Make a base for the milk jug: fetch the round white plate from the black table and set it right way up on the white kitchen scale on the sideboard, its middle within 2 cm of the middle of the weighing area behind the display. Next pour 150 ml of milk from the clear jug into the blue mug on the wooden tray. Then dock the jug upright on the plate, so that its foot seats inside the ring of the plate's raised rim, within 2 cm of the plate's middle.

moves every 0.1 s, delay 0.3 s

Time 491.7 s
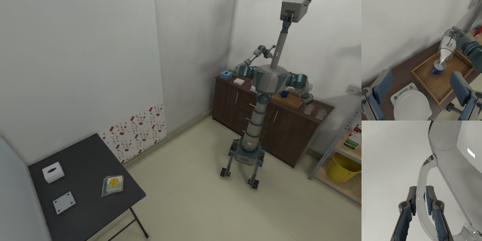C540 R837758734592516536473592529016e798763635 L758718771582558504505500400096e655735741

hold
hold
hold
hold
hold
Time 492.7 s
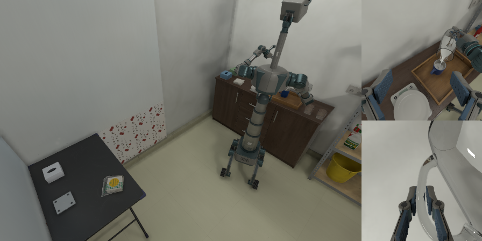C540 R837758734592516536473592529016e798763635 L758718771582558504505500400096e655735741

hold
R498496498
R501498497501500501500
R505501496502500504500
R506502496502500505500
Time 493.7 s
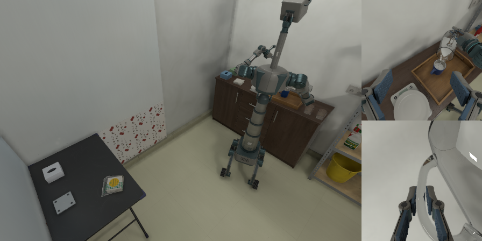C540 R840761733590522537465588532016e798763633 L758718771582558504505500400096e655735741

R499494499500500500500
R498495499
hold
hold
hold
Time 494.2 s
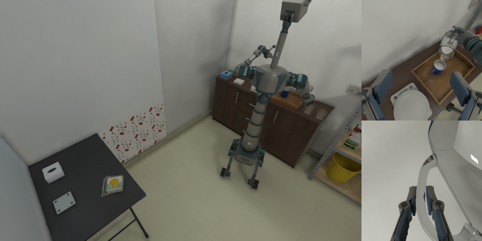C540 R842760732589525537462586533016e799763633 L758718771582558504505500400096e655735741

hold
hold
R502492497502500504500
R507489495504500509500
R510487494504500510500
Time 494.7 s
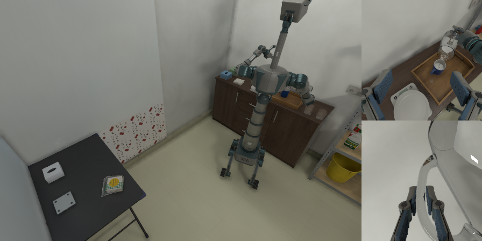C540 R842760732589525537462586533016e799763633 L758718771582558504505500400096e655735741

R510488494504500509500
R509488495504500509500
R506488496504500510500
R502488497504500511500
R498489498505500512500
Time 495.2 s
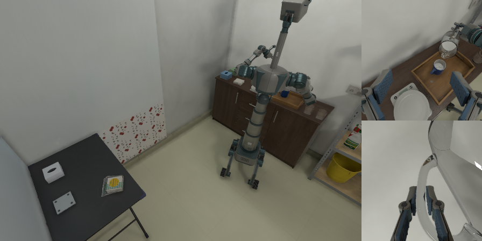C540 R846758730584537539449577538016e801761632 L758718771582558504505500400096e655735741

R494489500505500513500
R491489501505500514500
R489489502506499514500
R487490503506499514500
R487490503505500515500
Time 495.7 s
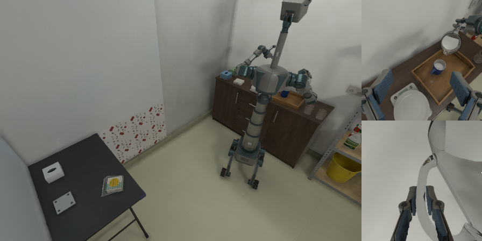C540 R848754729574552543432560543016e802760633 L758718771582558504505500400096e655735741

R486490503505500515500
R484492505506499515500
R481495507506499514500
R478497509505499514500e493500512
R476499510504499514500
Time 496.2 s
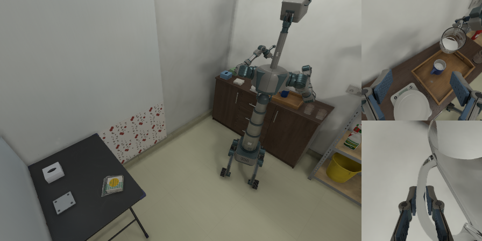C540 R842751732557565550419535547016e801759638 L758718771582558504505500400096e655735741

R473501512504498514500
R470504514505498514500
R466506516505499514500
R464507517504498514500
R463508517503498513500
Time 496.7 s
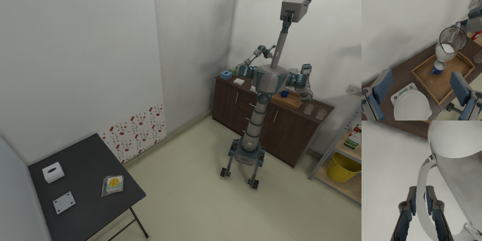C540 R832752738539572557412510546016e796760644 L758718771582558504505500400096e655735741

R463509517503498512500
R463508518503498510500
R464507517503498509500
R464506517503499508500
R464506516502499508500
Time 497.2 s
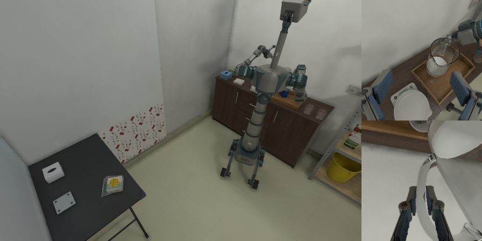C540 R814759749522575563411489544016e786764650 L758718771582558504505500400096e655735741

R465506516
R466504516501499505500
R465504516
R466503516502499504500
R466504516
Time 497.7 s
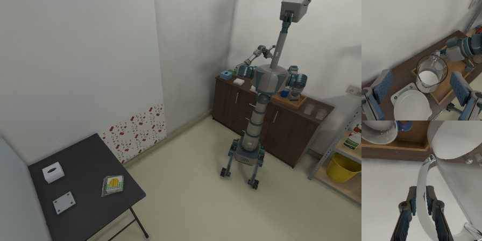C540 R796765760514574565411480542016e776766656 L758718771582558504505500400096e655735741

R467503515501499503500
R467504514501498503500
R470504513
R477507510
R485510505
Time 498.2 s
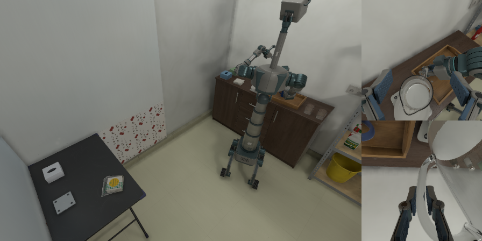C540 R777771771513574566411480540016e764765664 L757718771582558504505500400096e655735741

R493513500
R498513498
R500506497
R500499497
hold
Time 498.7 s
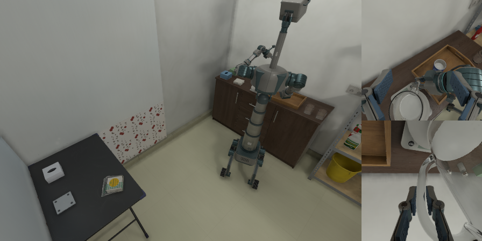C540 R768777777512574566410479540016e760765665 L757718771582558504505500400096e655735741

R500495497501500505500
hold
R500495497501500505500
hold
hold
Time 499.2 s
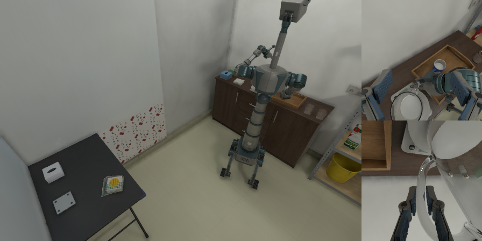C540 R768780777511574566411479539016e760766664 L757718771582557504505500400096e655735741

hold
R499495497502500504500
R498498496501500504500
R496504495499500502500
R494508494
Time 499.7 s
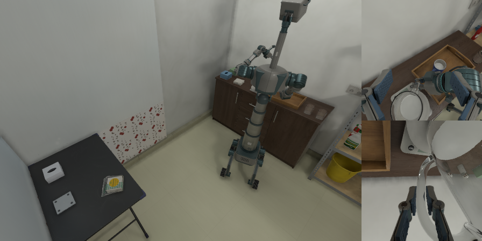C540 R768780777510574566411477539016e760766664 L757718771582558504505500400096e655735741

R494508495500499502500
R495506496500499502500
R498505496
R499505497
R500504497
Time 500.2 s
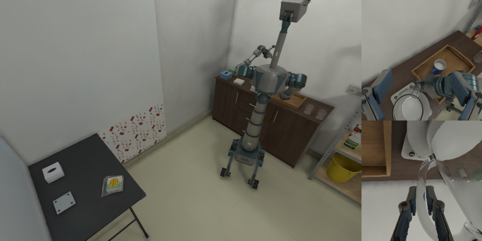C540 R766785776511575565410479539016e758767663 L757718771582558504505500400096e655735741

R499502497
hold
hold
hold
R500500499499500498526
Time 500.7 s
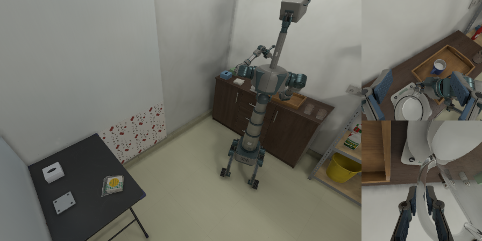C540 R766789775510575565411478539016e758768662 L757718771582558504505500400096e655735741

hold
R500499498499500499500
hold
R500498497
R499491491
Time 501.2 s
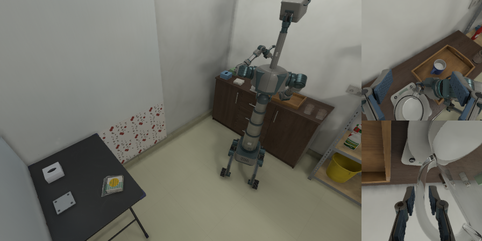C540 R766789775511575565410479539034e758768662 L757718771582557504505500400096e656735741

R499482484
R498478481
R498478481
R498478481
R497479481
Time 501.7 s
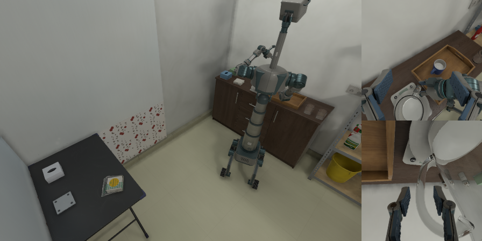C540 R765785771511576565410480539042e758770659 L757718771582557504505500400096e656735741

R496480478
R495482474
R493484469
R491487465
R489489461
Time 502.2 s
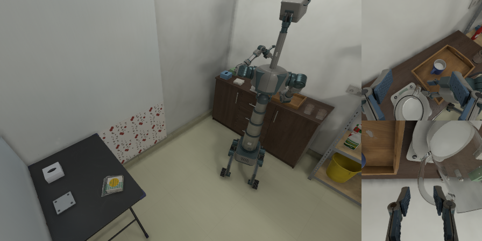C540 R763775762511576565410480539042e758772656 L757718771582557504505500400096e656735741

R488491457
R488492456
R488493458
R492495473
hold
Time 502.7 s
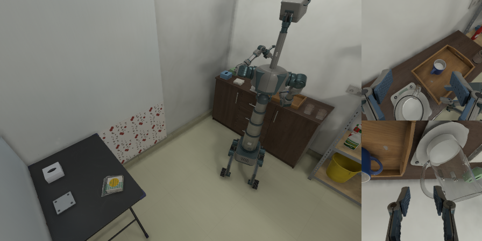C540 R757768743511575565410480539042e756778646 L757718771582557504505500400096e656735741

hold
hold
hold
hold
R501499498
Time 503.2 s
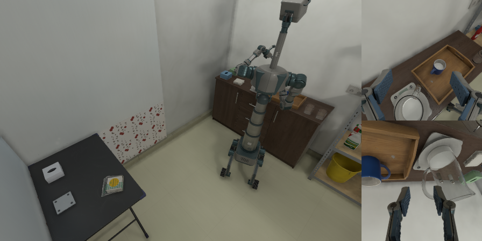C540 R754767732511576565410480539042e754781639 L757718771582558504505500400096e656735741

R502500498
hold
hold
hold
hold
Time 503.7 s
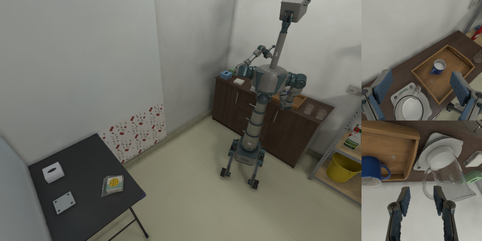C540 R754767732511576564410480539042e754781639 L757718771582557504505500400096e656735741

hold
hold
hold
hold
hold
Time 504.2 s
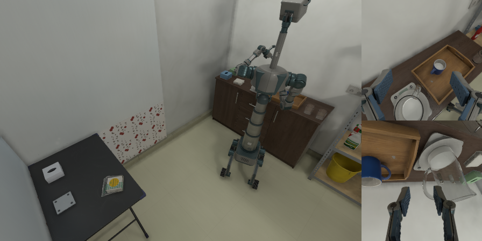C540 R754767732511576564410480539042e754781639 L757718771582557504505500400096e656735741

hold
hold
hold
hold
hold
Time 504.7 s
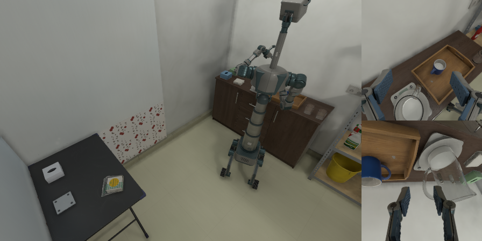C540 R754767732511576564410480539042e754781639 L757718771582557504505500400096e656735741

hold
hold
hold
hold
hold
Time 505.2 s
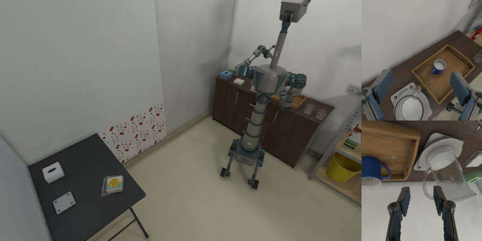C540 R754767732511576564410480539042e754781639 L757718771582558504505500400096e656735741

done
